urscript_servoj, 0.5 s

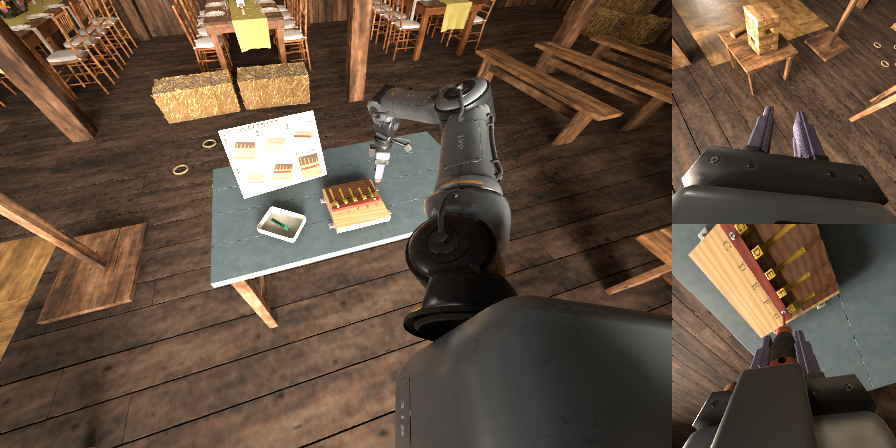R joints 55 106 -89 62 -65 23 47, 123 -821 194, -1 1 -100, 7 -100 -1, 32. L joints 67 108 -96 83 -14 37 -108, 391 704 267, 75 -24 -61, -30 -95 0, 30. Torso joints 546. Head -81 53. Camera 172 -74 822, 10 -59 -80, -99 -16 0
servoj([0.9647, 1.8424, -1.5492, 1.0786, -1.1398, 0.4004, 0.8280]) # right
rq_move(170) # right
servoj([1.1709, 1.8852, -1.6682, 1.4566, -0.2432, 0.6497, -1.8926]) # left
rq_move(174) # left
set_torso([0.546])
set_head([-1.4110, 0.9252])

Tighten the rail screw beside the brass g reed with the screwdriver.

servoj([1.1696, 1.8312, -1.6643, 1.0308, -1.2009, 0.3325, 1.9039]) # right
rq_move(254) # right
servoj([1.1701, 1.8844, -1.6651, 1.4530, -0.2460, 0.6520, -1.8941]) # left
